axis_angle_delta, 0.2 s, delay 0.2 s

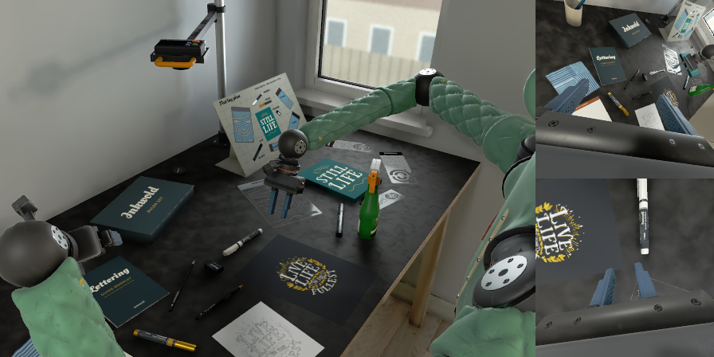R 718 -168 76, 2 37 -93, 100 -7 -1, 32. L 773 468 345, 41 -67 -62, -68 -68 28, 110. Base. Camera 174 901 882, 41 -76 -50, -88 -48 1

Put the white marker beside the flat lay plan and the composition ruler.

right position: 4.6 8.1 -0.8; rotation: -0.65 0.05 -0.76 9.0
left position: 0.0 0.0 0.0; rotation: 0.97 0.23 -0.02 0.1
base: 0.0 0.0 0.0
